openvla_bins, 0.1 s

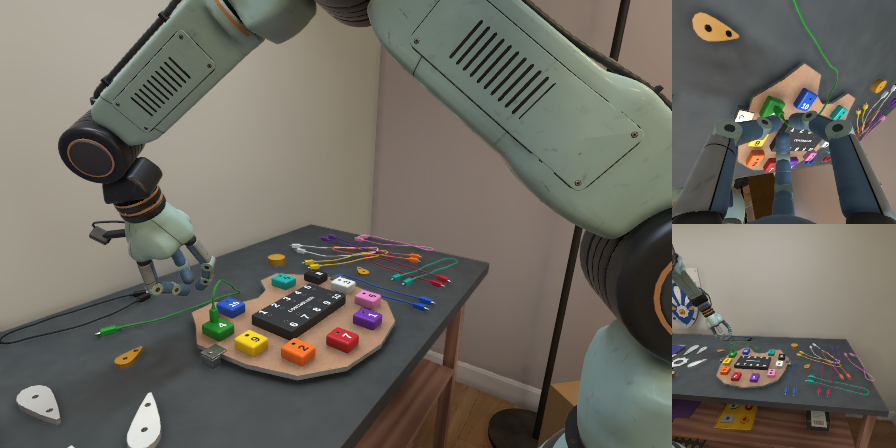R -234 95 623, 17 76 63, 52 -61 60, 13, tips 0 -12 144, 14 7 145, -15 7 145. Base. Camera 1143, 3 -96 -27

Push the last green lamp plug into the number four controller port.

121 125 130 115 128 137 36 128 127 128 128 128 128 128 128 128 128 128 128
